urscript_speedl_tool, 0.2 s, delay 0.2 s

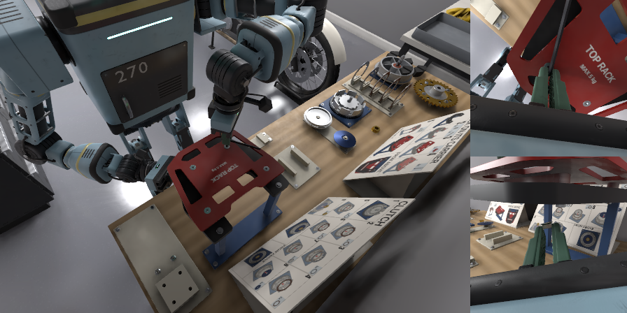R -96 630 360, 96 -19 -22, -26 -24 -93, 11. L 2 516 412, 0 100 -1, -30 -1 -95, 4. Base. Camera 771, 4 82 57, 100 -5 0

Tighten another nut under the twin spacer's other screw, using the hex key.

speedl(in_tool([0.020, -0.155, 0.069, -0.19, 0.33, 0.54]), a=5) # right
rq_move(254) # right
speedl(in_tool([0.007, 0.000, 0.003, 0.00, 0.01, -0.35]), a=5) # left
rq_move(255) # left
set_base([0.000, 0.000, 0.00])
